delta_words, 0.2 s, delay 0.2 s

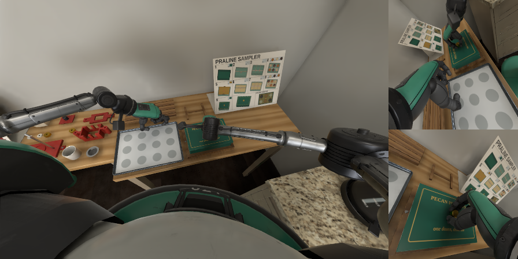R 59 529 346, 4 100 4, 12 -4 99, 13, tips 17 33 124, 20 61 126, 2 63 126, -10 40 66, -21 39 60. L -163 458 321, -1 100 0, -92 -1 -39, 35, tips 15 -12 111, 15 -81 112, 6 -44 74, -10 -40 66, -21 -39 60. Base. Head 8 56. Camera 610, 0 83 56, 100 0 0

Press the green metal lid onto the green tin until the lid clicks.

R right 2 down 15 tipaway 0 close 13t499509497i500495500m502492497r499500499l500500500 L away 2 tipaway 0 open 1i501499500m500500499l500500500 B500500500
